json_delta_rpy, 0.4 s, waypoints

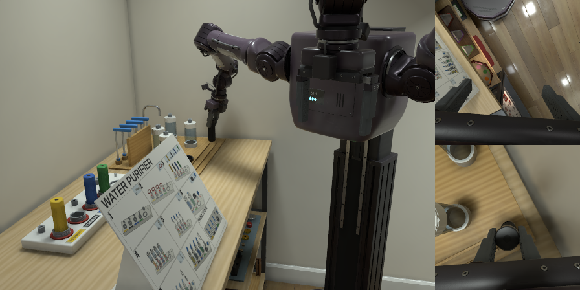R -119 -749 871, 6 -30 -95, -98 -19 0, 32. L 462 221 1178, 0 0 -100, 0 100 0, 110. Base. Camera 1057 584 1363, -64 -70 -32, -74 68 -2

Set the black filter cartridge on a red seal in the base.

{"right": {"position": {"x": 18.7, "y": 14.8, "z": 32.2}, "rotation": {"roll": 0.1, "pitch": 0.2, "yaw": 1.2}, "grip": 0.00}, "left": {"position": {"x": -0.3, "y": 0.0, "z": 0.0}}}
